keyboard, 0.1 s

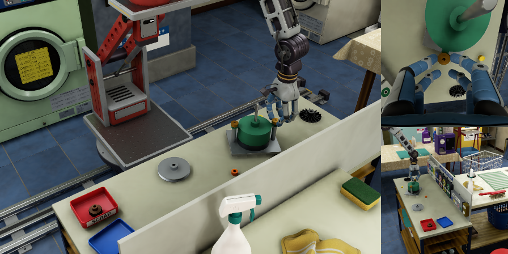R 297 813 1100, 0 100 1, -46 -1 89, 23, tips 19 -20 147, 18 19 147, -18 16 146, -18 -15 147. Base. Camera 911, 0 61 79, 100 0 0

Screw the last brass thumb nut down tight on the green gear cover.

> d1 s3 e11 x17 thumb 0 5 -2 index 0 -7 -3 middle 0 -7 -3 ring 0 7 -3
